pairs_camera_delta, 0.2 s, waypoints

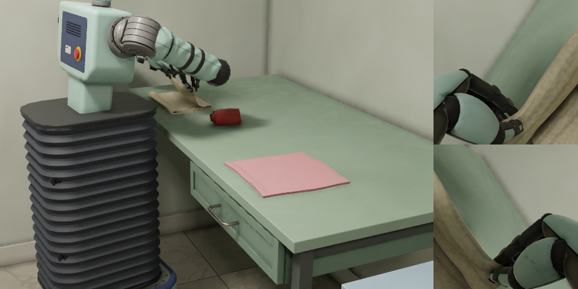R -92 -214 2283, 28 86 43, 74 -48 47, 1, tips 11 32 105, 15 46 106, 3 45 107. L -188 -284 2481, 28 85 44, -94 33 -4, 2, tips 15 -34 103, 19 -48 105, 3 -49 105. Base. Camera 1445, 0 -94 -33

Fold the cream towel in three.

R: position x=-20 y=+19 z=-2 rotation rx=+0.8 ry=+0.7 rz=-2.2 grip=-1 thumb thumb_x=+3 thumb_y=+18 thumb_z=-7 index index_x=+2 index_y=-15 index_z=-6 middle middle_x=+1 middle_y=-10 middle_z=-5 | L: position x=-20 y=+20 z=-3 rotation rx=+1.1 ry=+0.5 rz=-1.7 grip=-2 thumb thumb_x=+0 thumb_y=-11 thumb_z=-4 index index_x=-1 index_y=+11 index_z=-4 middle middle_x=+0 middle_y=+5 middle_z=-2 | base forward=+0 left=+0 turn_left=+0.0
